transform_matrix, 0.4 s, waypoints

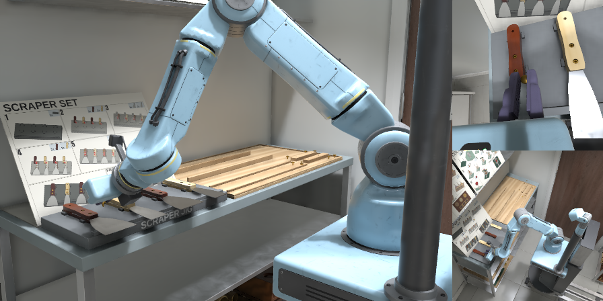R 530 324 77, 81 1 -58, 1 -100 0, 10. Base. Camera -248 843 363, 64 -74 -20, -76 -65 0
matrix: 0.580 0.011 0.814 0.530 0.004 -1.000 0.011 0.324 0.814 -0.003 -0.580 0.077; gripper: 0.010
base: 0.000 0.000 0.000

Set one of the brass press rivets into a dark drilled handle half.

matrix: 0.557 0.010 0.830 0.530 0.001 -1.000 0.012 0.340 0.830 -0.006 -0.557 0.077; gripper: 0.000
